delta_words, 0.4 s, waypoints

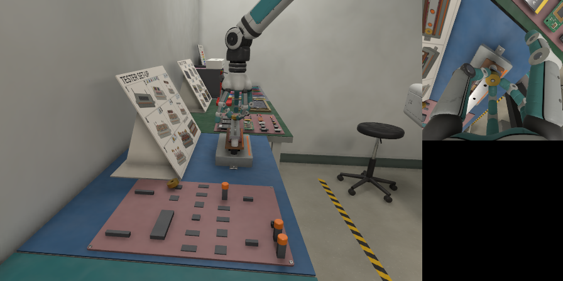R 90 219 920, 0 100 0, 91 0 -42, 24, tips 0 -19 146, 88 -29 145, 12 17 146, -11 16 146, -89 -29 145. Camera 322, 1 32 95, 100 -2 0

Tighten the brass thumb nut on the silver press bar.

R near 1 ccw 4 open 2t500500499i500500500m501501500r500501500l500500500
